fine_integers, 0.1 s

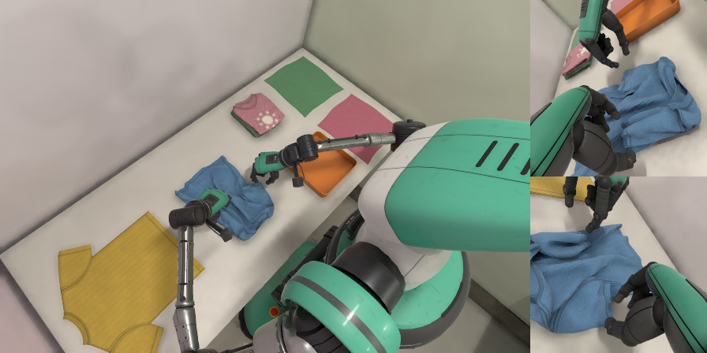R 407 -48 68, -1 6 -100, 78 63 3, 12, tips 15 28 124, 15 66 125, 6 43 74, -10 40 66, -22 39 59. L 415 131 79, 0 -3 -100, -25 97 -3, 32, tips 15 -15 124, 15 -79 125, 6 -44 74, -10 -40 66, -21 -39 59. Base. Camera 140 344 992, 26 -39 -88, -71 -69 10
40686,-4764,6823,-13379,-28068,-728,1228,1510,2751,12402,1539,6617,12497,643,4341,7386,-985,3983,6568,-2158,3931,5934,41544,13051,7909,3940,-31074,500,3183,1478,-1454,12423,1508,-7904,12512,603,-4370,7422,-964,-3999,6575,-2130,-3931,5921,0,0,0

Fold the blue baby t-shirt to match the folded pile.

41086,-4592,5989,-13260,-28122,-421,1206,1507,2759,12402,1524,6588,12491,639,4339,7393,-992,3997,6565,-2141,3932,5945,42068,12781,6775,2177,-31339,239,3197,1484,-1456,12424,1498,-7966,12505,601,-4372,7430,-994,-3991,6539,-2089,-3948,5853,9,19,4
